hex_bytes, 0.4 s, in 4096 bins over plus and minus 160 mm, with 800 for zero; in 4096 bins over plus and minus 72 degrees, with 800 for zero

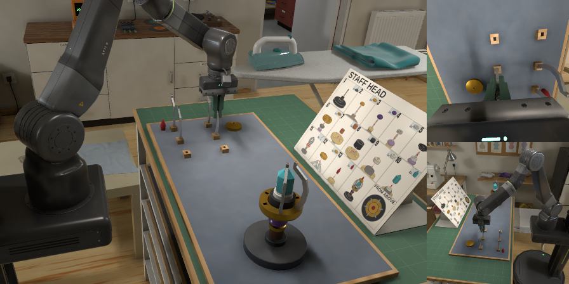R 36 575 1180, 0 100 0, -95 0 -31, 5. Base. Camera 1539, 2 50 87, 100 -4 0

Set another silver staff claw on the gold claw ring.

7FD8036EC800800800FF9800800800
